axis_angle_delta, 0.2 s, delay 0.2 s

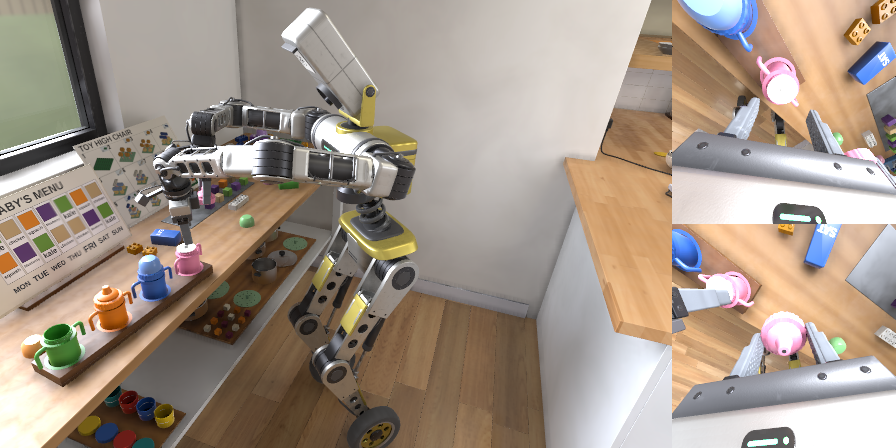R 435 -154 191, 9 0 -100, -1 -100 -1, 58. L 505 -41 148, -9 -16 -98, -12 -98 17, 66. Base. Camera 594 1018 734, -39 -78 -48, -90 43 4

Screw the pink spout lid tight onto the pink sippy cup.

right position: 1.3 2.4 -0.2; rotation: -0.05 0.01 1.00 27.3; gripper: 5.2
left position: -1.0 0.7 -0.9; rotation: -0.49 0.35 0.80 26.4
base: 0.0 0.0 0.0
